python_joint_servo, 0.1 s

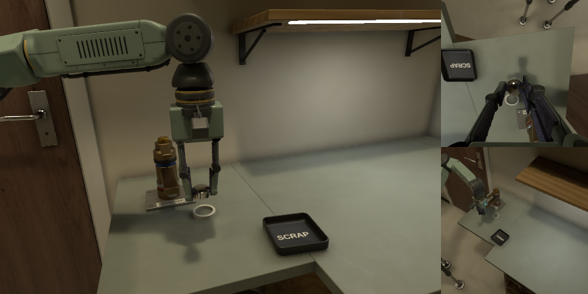R joints -34 110 72 124 64 93 79, 529 -202 124, 2 1 -100, -12 99 1, 32. Torso joints 581. Camera 86 -233 339, 95 -1 -31, -3 -100 -4
arm.servo_j([-0.587, 1.928, 1.250, 2.167, 1.113, 1.627, 1.375])
arm.gripper.move(0.032)
torso.move(0.581)

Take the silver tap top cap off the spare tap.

arm.servo_j([-0.535, 1.904, 1.357, 2.279, 1.185, 1.507, 1.230])
arm.gripper.move(0.000)
